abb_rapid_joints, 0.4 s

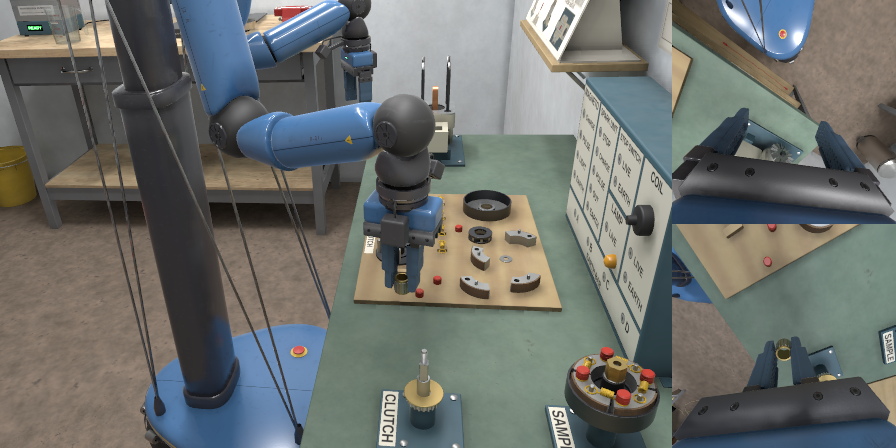R joints 33 5 103 0 -108 72, 403 -421 122, -1 1 -100, 97 -25 -1, 22. L joints 21 -25 136 0 -112 5, 259 284 154, 0 0 -100, -44 90 0, 94. Torso joints 776. Base. Camera 438 -1113 593, -15 86 -48, 99 15 -5
T_ROB_R: MoveAbsJ [32.5,5.4,102.6,0.1,-108.5,71.9], vmax, fine, tool0;
T_ROB_R: g_MoveTo 21.8;
T_ROB_L: MoveAbsJ [20.8,-24.7,136.4,-0.1,-111.6,5.4], vmax, fine, tool0;
T_ROB_L: g_MoveTo 94.0;
Set_torso [775.7];
Set_base [0.0,0.0,0.0];

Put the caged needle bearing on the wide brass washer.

T_ROB_R: MoveAbsJ [40.5,17.0,93.4,-0.2,-110.8,63.8], vmax, fine, tool0;
T_ROB_R: g_MoveTo 12.4;
Set_base [0.1,0.2,0.0];
